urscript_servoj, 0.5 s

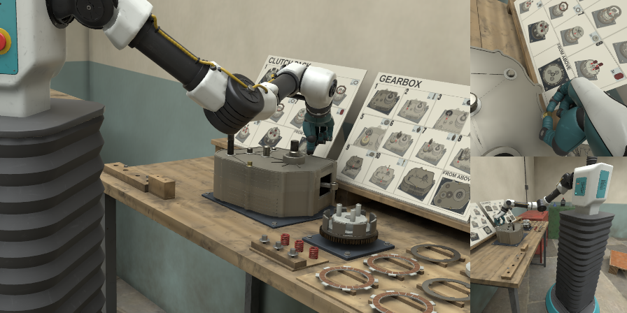R joints 20 46 74 54 -64 -19, 504 -542 118, 0 0 -100, 100 10 0, 0, tips 17 35 106, 19 57 109, 6 43 72, -10 40 64, -21 39 58. Torso joints 453. Base. Camera -1283 -744 534, 95 21 -23, 22 -97 3
servoj([0.3541, 0.8108, 1.2957, 0.9509, -1.1104, -0.3304])
rq_move(255)
set_thumb([0.017, 0.035, 0.106])
set_index([0.019, 0.057, 0.109])
set_middle([0.006, 0.043, 0.072])
set_ring([-0.010, 0.040, 0.064])
set_little([-0.021, 0.039, 0.058])
set_torso([0.453])
set_base([0.000, 0.000, 0.0000])

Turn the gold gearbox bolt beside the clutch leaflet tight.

servoj([0.3422, 0.6013, 1.3914, 0.1496, -1.2713, 0.7279])
set_thumb([0.019, 0.051, 0.097])
set_index([0.022, 0.040, 0.098])
set_middle([0.006, 0.043, 0.067])
set_ring([-0.010, 0.040, 0.059])
set_little([-0.020, 0.040, 0.055])
